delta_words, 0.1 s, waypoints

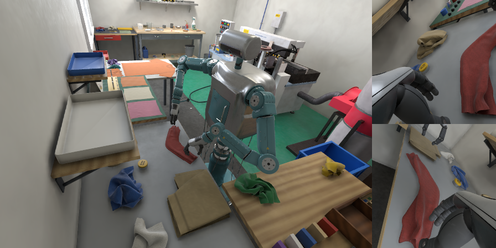R -27 795 1099, 0 100 0, -24 0 -97, 37, tips 15 21 125, 21 73 125, 4 73 125. L 100 747 730, 0 100 0, 100 0 -2, 45, tips 15 -17 124, 21 -77 126, 4 -77 125. Base. Camera 860, 4 59 80, 100 -7 0

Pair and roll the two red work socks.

R left 1 down 16 near 4 ccw 3 close 8t500505499i500496499m500497500 L right 0 tipaway 0 close 1t500501500i500500500m500499500 B500499500
